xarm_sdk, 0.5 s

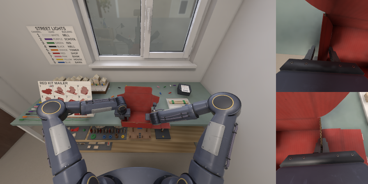R 513 -110 760, 60 0 -80, -1 -100 0, 3. L 491 111 765, 17 0 -99, -1 -100 0, 47. Base. Head 0 40. Camera 58 0 1412, 76 0 -65, 0 -100 0
right.set_servo_cartesian([513.4, -110.5, 760.1, 179.9, -37.2, -0.3])
right.set_gripper_position(26)
left.set_servo_cartesian([491.4, 111.0, 765.2, -179.8, -9.9, -0.4])
left.set_gripper_position(367)
base.move(0.0, 0.0, 0.0)
head.move(-0.1, 40.1)

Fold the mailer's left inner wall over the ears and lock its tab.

right.set_servo_cartesian([511.7, -111.6, 755.4, 179.9, -37.8, -0.2])
right.set_gripper_position(0)
left.set_servo_cartesian([492.2, 111.6, 766.0, -179.6, -9.7, -0.5])
left.set_gripper_position(0)
base.move(-0.1, 0.0, 0.0)
